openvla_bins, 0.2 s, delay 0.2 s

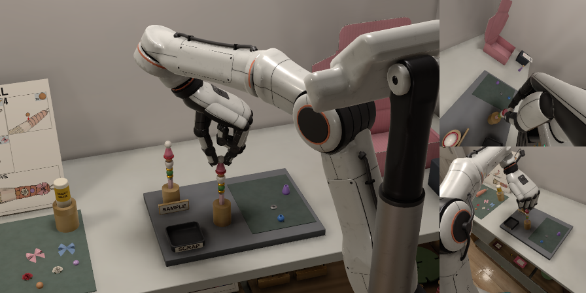R 3 23 1555, -5 86 50, 98 -6 19, 0, tips 23 51 176, 23 81 178, 9 64 89, -14 61 80, -31 59 73. Camera 1016, -3 -85 -52

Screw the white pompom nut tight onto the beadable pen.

128 128 128 128 128 128 5 128 127 128 128 130 128 128 128 128 128 128 128 128 128 128
